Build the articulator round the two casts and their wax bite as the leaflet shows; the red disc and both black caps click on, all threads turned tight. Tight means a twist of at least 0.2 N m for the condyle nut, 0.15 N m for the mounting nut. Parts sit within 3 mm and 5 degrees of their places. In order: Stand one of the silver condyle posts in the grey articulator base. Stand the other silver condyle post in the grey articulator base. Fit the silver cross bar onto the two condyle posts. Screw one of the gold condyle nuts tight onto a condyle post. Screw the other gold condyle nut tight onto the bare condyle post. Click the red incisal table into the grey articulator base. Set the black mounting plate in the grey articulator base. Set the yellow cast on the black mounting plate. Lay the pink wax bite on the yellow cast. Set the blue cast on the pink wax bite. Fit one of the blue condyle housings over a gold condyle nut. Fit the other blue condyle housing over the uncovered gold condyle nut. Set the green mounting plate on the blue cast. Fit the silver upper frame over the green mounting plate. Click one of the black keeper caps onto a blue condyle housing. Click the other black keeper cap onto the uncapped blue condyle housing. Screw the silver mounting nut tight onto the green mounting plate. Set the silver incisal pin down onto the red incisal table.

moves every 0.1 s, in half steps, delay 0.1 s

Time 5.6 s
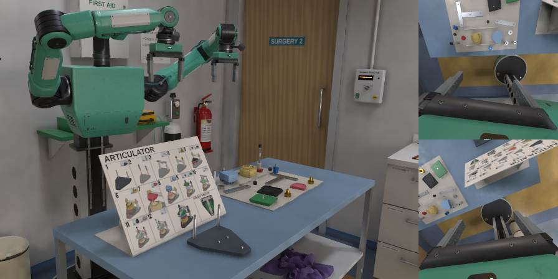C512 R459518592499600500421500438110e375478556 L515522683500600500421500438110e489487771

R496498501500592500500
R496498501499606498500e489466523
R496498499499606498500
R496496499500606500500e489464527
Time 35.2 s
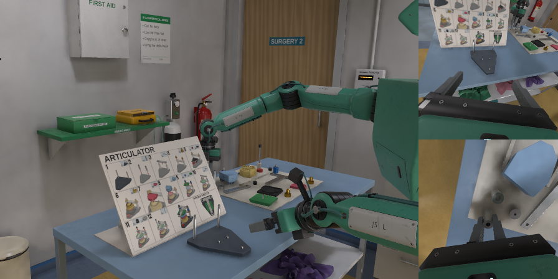C512 R498623638500600500599500483018e584531640 L541597466457550575587500550110e610550347

R512440489500498500500
R529430465500492500500
R547438442500486500500
R557448425499484498500e539478526
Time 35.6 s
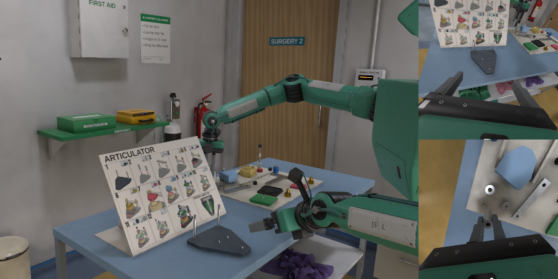C512 R502612633499600500599501487018e588524643 L541596467457550575587500550110e610550347

R559454418499482498500e534486523
R555458416499480498500
R550458412500480500500
R549466406500480500500
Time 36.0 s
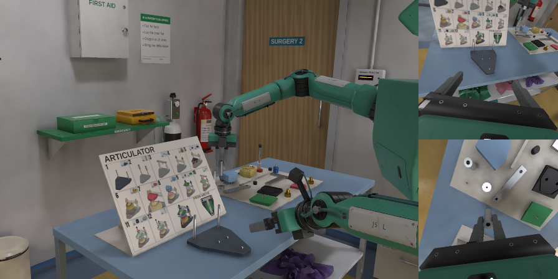C512 R514602615499600500600501502018e597518648 L541597467457550575587500550110e610550347

R545474401499478498500
R537484397499476498500e476484480
R530492395499476498500e465482471
R521492392499474498500
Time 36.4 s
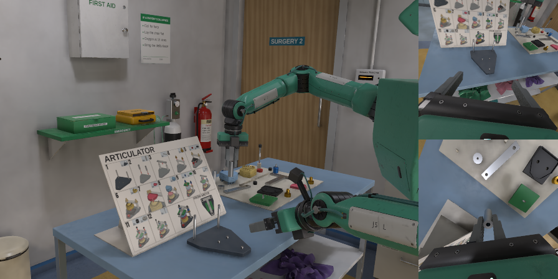C512 R523597593499600500598501519018e596514647 L541596467457550575587500550110e610550347

R512490390500474500500
R505492390500474500500
R496492392500474500500e439488438
R486492394498476501500e436492431
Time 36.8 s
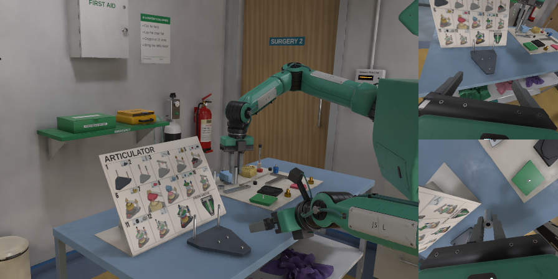C512 R525596569500600500593500538018e585512637 L541597466457550575587500550110e610550347

R476490394498476501500e436498425
R468492397498476501500e437504419
R461492400500476500500e441506414
R454492405500476500500e446506411
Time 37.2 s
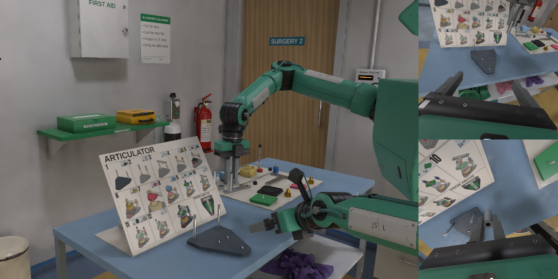C512 R520595549500600500585500552018e571510621 L541597466457550575587500550110e610550347

R446492408498478501500
R441492414498480501500
R437492419498478501500
R438492424500480503500
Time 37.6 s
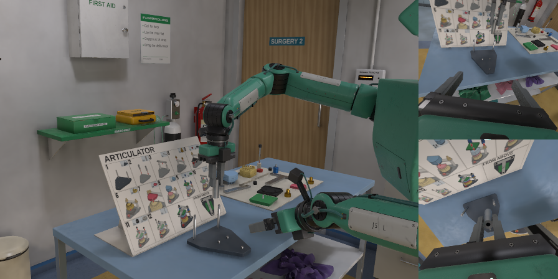C512 R506593525501600500574500568018e560513601 L541597466457550575587500550110e610550347

R442496429500482503500
R456506448501486502500
R472514468500492503500
R486510488
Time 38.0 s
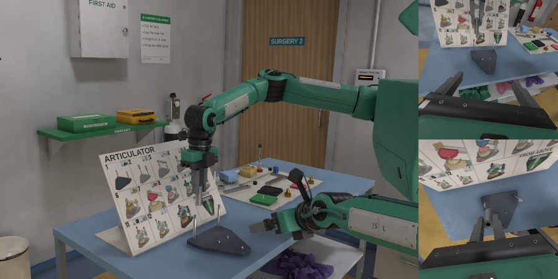C512 R495594512501600500565500576018e554518582 L541597466457550575587500550110e610550347

hold
R502498503500500500500
hold
hold
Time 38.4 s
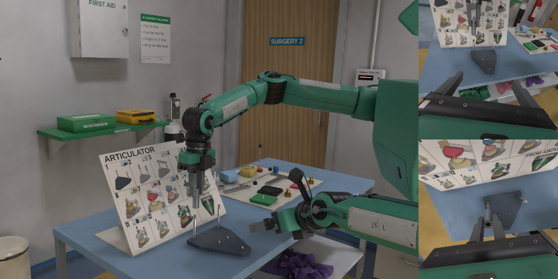C512 R493595510500600499564501577018e553520579 L541596466457550575587500550110e610550347

hold
hold
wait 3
R503496505
hold
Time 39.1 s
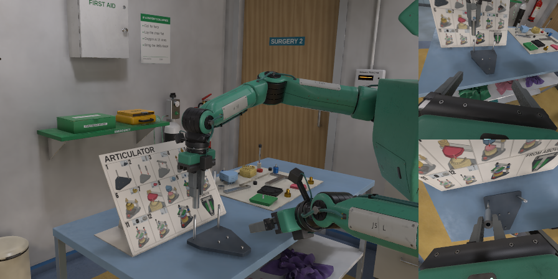C512 R493595510500600500564500577018e553520579 L541597466457550575587500550110e610550347

hold
hold
R501512504
R499526506502500499500
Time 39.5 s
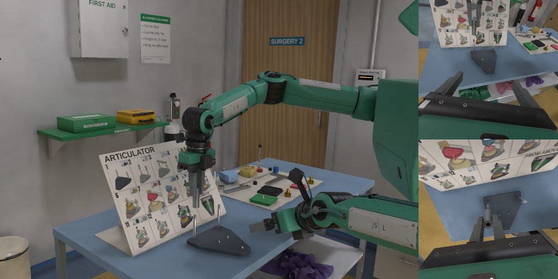C512 R493595511500600500564500577018e553520580 L541597466457550575587500550110e610550347

R501528504
R501524502
R502522503
R502518503
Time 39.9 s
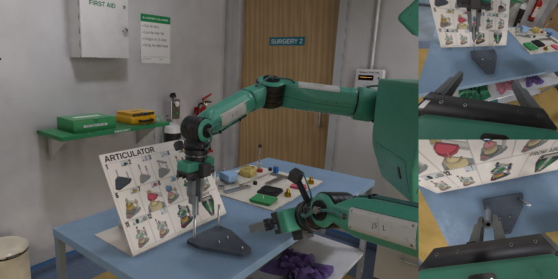C512 R492601511501600500564499577018e553523579 L541597466457550575587500550110e610550347

hold
R502502503
hold
hold
R502518503
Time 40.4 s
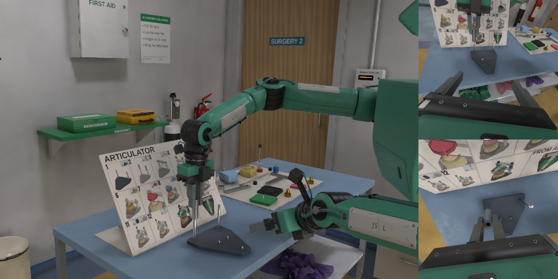C512 R492604511501600500564500577018e552525579 L541597466457550575587500550110e610550347

R502540503
R502552503e497526485
R502550503
R502544503
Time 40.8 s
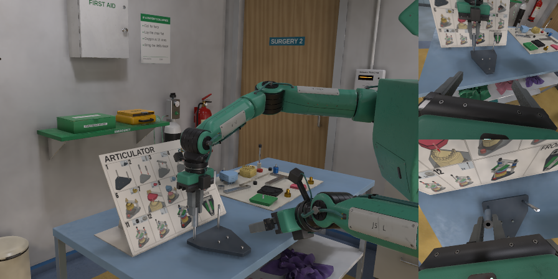C512 R492611511501600500564500577018e552529578 L541597466457550575587500550110e610550347

R502536503
R502526503
R502518503
hold
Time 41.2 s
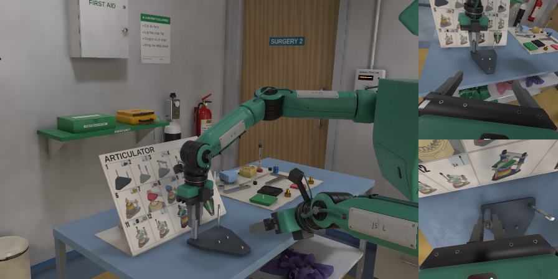C512 R492620511501600500564499577018e552533576 L541597466457550575587500550110e610550347

R502500503
hold
hold
R502498503500500500513
hold
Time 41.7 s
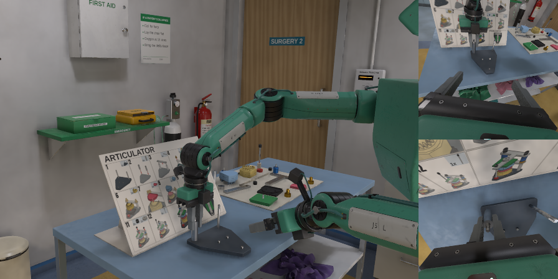C512 R492621511501600500564500577018e552534576 L541597466457550575587500550110e610550347

hold
hold
hold
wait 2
R501468502
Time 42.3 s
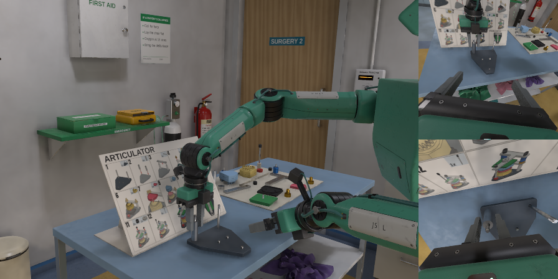C512 R492621511501600500564499577031e552534576 L541597466457550575587500550110e610550347

R505440504500500500506
R514426517
R526430533
R540450560
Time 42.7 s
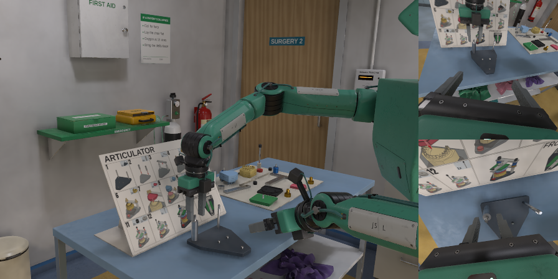C512 R494611512501600500564499577037e552528579 L541597466457550575587500550110e610550347

R554474579
R560488590e530474594
R558490594e536476592
R553488595e542484593
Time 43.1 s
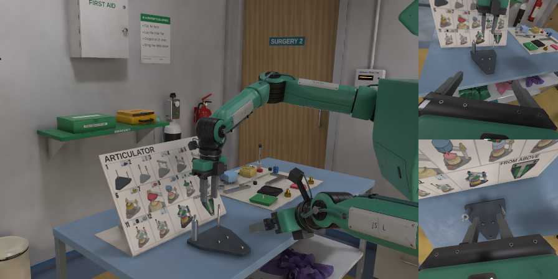C512 R502604525500600500564500577037e558520598 L541597466457550575587500550110e610550347

R551490596e546488588
R545490601e551488584
R540490604e554494582
R535488603e558492577
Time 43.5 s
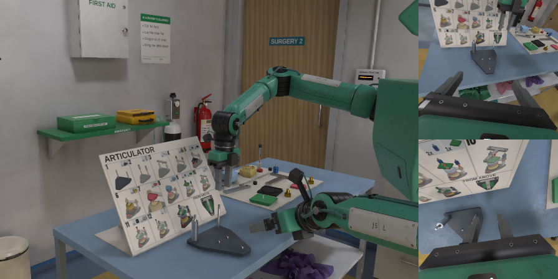C512 R515601549500600500564500577037e568516619 L541597466457550575587500550110e610550347

R530490604
R524488606
R518490605
R512494607500500500500e557504552
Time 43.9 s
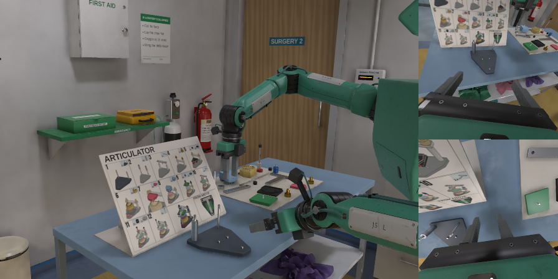C512 R521599572500600500564500577037e582515636 L541597466457550575587500550110e610550347

R508498607e555506546
R502504606e547512538
R495510607e539516531
R490514606e532516524
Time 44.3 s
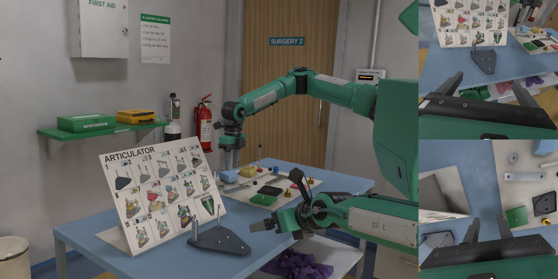C512 R522599592500600499564500577037e595516647 L541597466457550575587500550110e610550347

R486518604e522516516
R481518600
R476516601
R471516600
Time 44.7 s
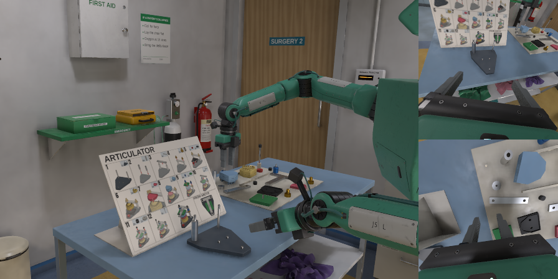C512 R519603618501600499564500577037e601520651 L541596466457550575587500550110e610550347

R467516598501500502500
R465516592
R466516583e474514484
R474520560
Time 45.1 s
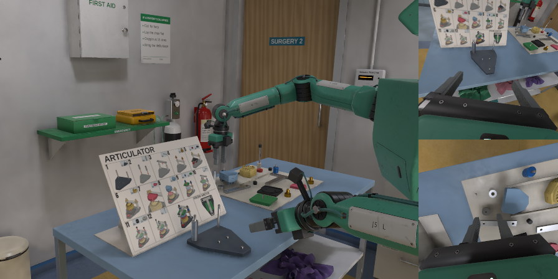C512 R511607640500600499564500577037e600525651 L541596467457550575587500550110e610550347

R486522535
R493514515
hold
R502498499
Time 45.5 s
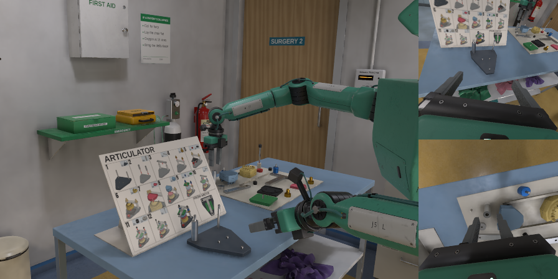C512 R507612650500600499564500577037e596527649 L541597467457550575587500550110e610550347

hold
hold
hold
R502498496
hold
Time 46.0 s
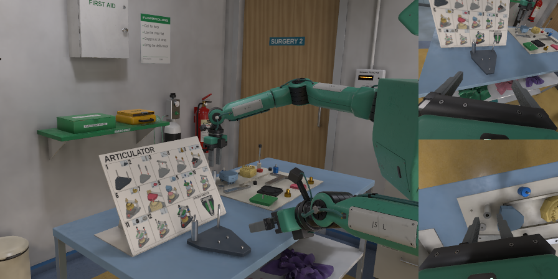C512 R507612650500600500564500577037e596527649 L541597467457550575587500550110e610550347

hold
hold
R500516497
R500534497
R500538497
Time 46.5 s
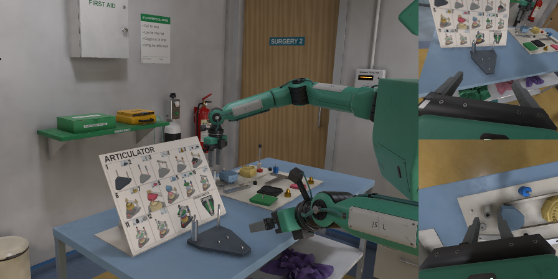C512 R507612649500600500564500577037e595528649 L541596467457550575587500550110e610550347

R502532499
R502528499
R503526498
R502514499
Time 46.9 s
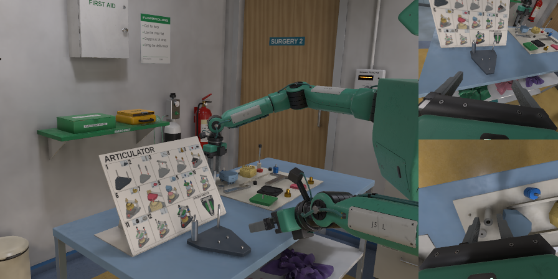C512 R507621649500600500564500577037e594532648 L541596467457550575587500550110e610550347

hold
hold
R504498499500500500462
hold
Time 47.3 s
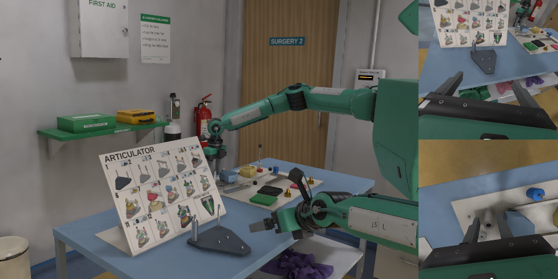C512 R507623649500600500564500577037e593533647 L541596467457550575587500550110e610550347

hold
hold
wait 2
R504468495
R508440487
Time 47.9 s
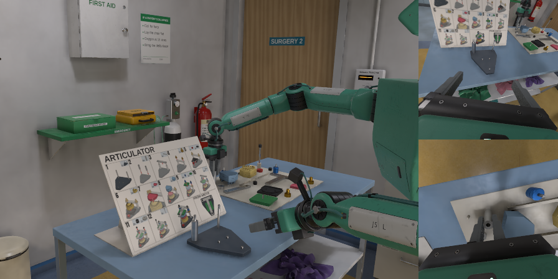C512 R507623649500600500564500577017e593533647 L541597466457550575587500550110e610550347

R523438456
R536450427e524462513
R542462411
R542472404
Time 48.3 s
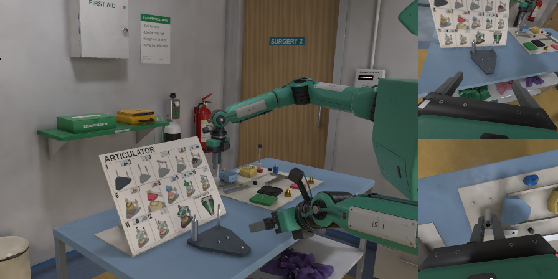C512 R511612640500600500564500577017e599526651 L541596467457550575587500550110e610550347

R538476399
R533476398
R529476396
R526474395e474478481
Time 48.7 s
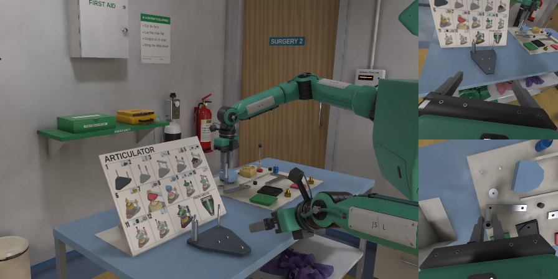C512 R519606618500600500564500577017e601522652 L541596467457550575587500550110e610550347

R520474394
R515476394
R506480392
R502484393e445482454
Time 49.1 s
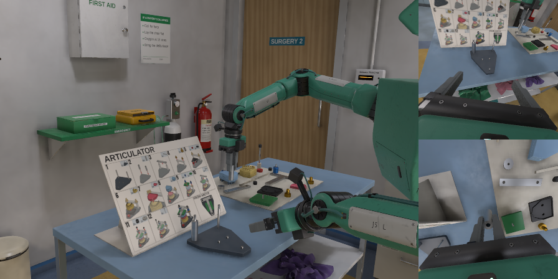C512 R523602598500600500564500577017e595517647 L541596466457550575587500550110e610550347

R496486392
R494486391
R488488393500502500500
R482488395e436492428
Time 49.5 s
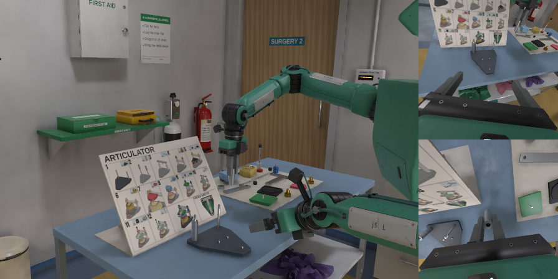C512 R522598571500600500564500577017e583514636 L541597466457550575587500550110e610550347

R476488394e439490421
R473490397e443498420
R470490403e447504420
R469492412e455506424
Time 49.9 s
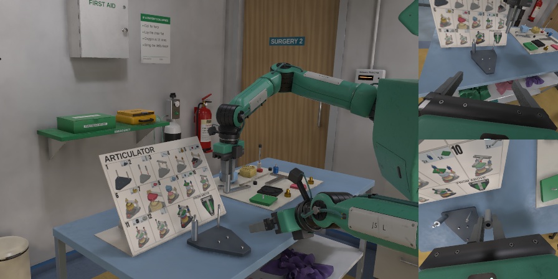C512 R517596548501600501565499576017e569513619 L541597466457550575587500550110e610550347

R476504436498500501500e466510438
R485514459
R494510482
hold
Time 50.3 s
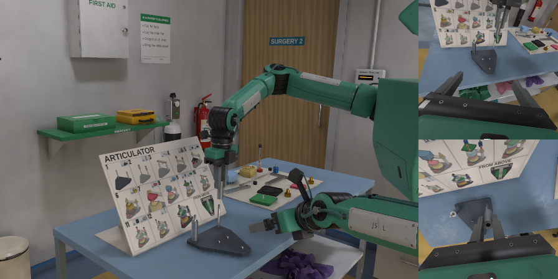C512 R511597532501600500565499576017e561514606 L541597466457550575587500550110e610550347

hold
hold
hold
hold
R501498504
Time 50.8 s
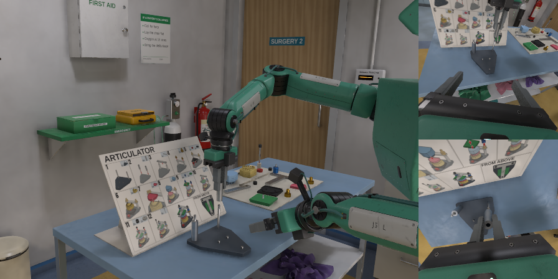C512 R511598532500600500565500576017e561514605 L541597466457550575587500550110e610550347

R502498506
hold
hold
hold
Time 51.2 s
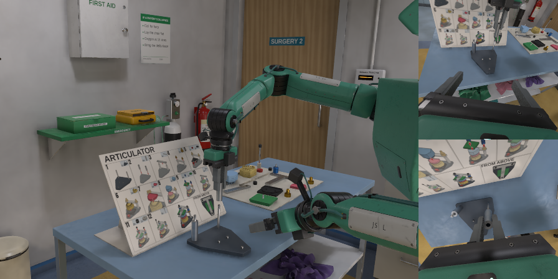C512 R510598532500600500565500576017e561514605 L541597466457550575587500550110e610550347

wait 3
R504508502
R503518500
R503520500
R503516500
